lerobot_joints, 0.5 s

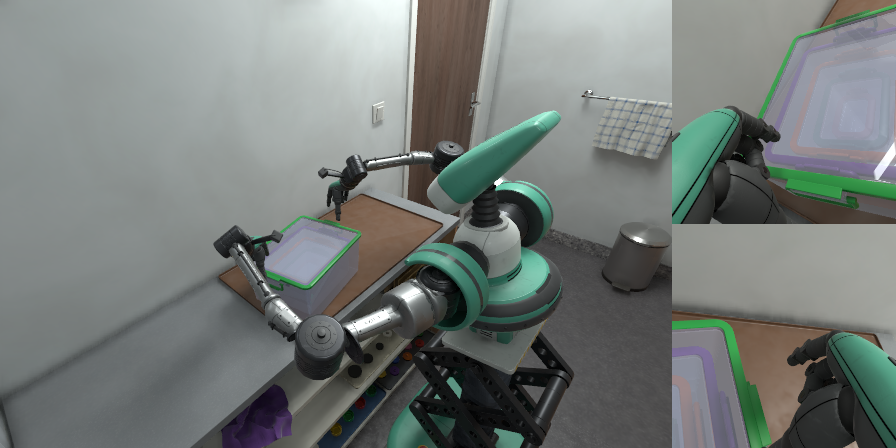R joints 116 19 -91 87 69 -88 101, 593 13 213, 7 21 -98, 88 -47 -4, 67, tips 15 -9 124, 15 103 124, 6 43 74, -10 40 66, -22 39 59. L joints 104 79 -78 90 119 -71 -30, 528 361 211, 0 -17 -98, -74 66 -12, 68, tips 15 10 124, 15 -103 125, 6 -44 74, -10 -40 66, -21 -39 60. Torso joints 199. Base. Camera -220 787 866, 61 -59 -54, -72 -69 -6
{"right_j1.pos": 116.0, "right_j2.pos": 18.8, "right_j3.pos": -91.0, "right_j4.pos": 87.4, "right_j5.pos": 68.6, "right_j6.pos": -87.8, "right_j7.pos": 100.6, "right_grip.pos": 70, "right_thumb_x.pos": 14.9, "right_thumb_y.pos": -9.5, "right_thumb_z.pos": 123.9, "right_index_x.pos": 15.3, "right_index_y.pos": 102.6, "right_index_z.pos": 124.4, "right_middle_x.pos": 6.3, "right_middle_y.pos": 43.4, "right_middle_z.pos": 73.8, "right_ring_x.pos": -9.8, "right_ring_y.pos": 40.3, "right_ring_z.pos": 65.8, "right_little_x.pos": -21.5, "right_little_y.pos": 38.9, "right_little_z.pos": 59.3, "left_j1.pos": 103.7, "left_j2.pos": 79.5, "left_j3.pos": -78.2, "left_j4.pos": 89.8, "left_j5.pos": 118.6, "left_j6.pos": -70.6, "left_j7.pos": -30.1, "left_grip.pos": 71, "left_thumb_x.pos": 15.1, "left_thumb_y.pos": 9.7, "left_thumb_z.pos": 123.8, "left_index_x.pos": 14.8, "left_index_y.pos": -102.9, "left_index_z.pos": 124.6, "left_middle_x.pos": 5.7, "left_middle_y.pos": -43.8, "left_middle_z.pos": 74.2, "left_ring_x.pos": -9.7, "left_ring_y.pos": -40.3, "left_ring_z.pos": 66.0, "left_little_x.pos": -21.3, "left_little_y.pos": -39.2, "left_little_z.pos": 59.8, "t1.pos": 199.0, "forward.pos": 0.0, "left.pos": 0.0, "turn_left.pos": 0.0}

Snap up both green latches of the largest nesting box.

{"right_j1.pos": 112.4, "right_j2.pos": 27.6, "right_j3.pos": -87.9, "right_j4.pos": 93.1, "right_j5.pos": 69.4, "right_j6.pos": -75.1, "right_j7.pos": 86.9, "right_grip.pos": 70, "right_thumb_x.pos": 14.8, "right_thumb_y.pos": -9.4, "right_thumb_z.pos": 123.9, "right_index_x.pos": 15.3, "right_index_y.pos": 102.4, "right_index_z.pos": 124.4, "right_middle_x.pos": 6.3, "right_middle_y.pos": 43.6, "right_middle_z.pos": 73.6, "right_ring_x.pos": -9.8, "right_ring_y.pos": 40.4, "right_ring_z.pos": 65.8, "right_little_x.pos": -21.4, "right_little_y.pos": 38.9, "right_little_z.pos": 59.4, "left_j1.pos": 102.9, "left_j2.pos": 85.1, "left_j3.pos": -78.1, "left_j4.pos": 97.2, "left_j5.pos": 111.8, "left_j6.pos": -63.2, "left_j7.pos": -6.1, "left_grip.pos": 71, "left_thumb_x.pos": 15.1, "left_thumb_y.pos": 9.6, "left_thumb_z.pos": 123.8, "left_index_x.pos": 14.7, "left_index_y.pos": -102.7, "left_index_z.pos": 124.1, "left_middle_x.pos": 5.7, "left_middle_y.pos": -43.8, "left_middle_z.pos": 74.3, "left_ring_x.pos": -9.7, "left_ring_y.pos": -40.4, "left_ring_z.pos": 66.1, "left_little_x.pos": -21.2, "left_little_y.pos": -39.3, "left_little_z.pos": 59.5, "t1.pos": 199.3, "forward.pos": 0.0, "left.pos": 0.0, "turn_left.pos": 0.0}
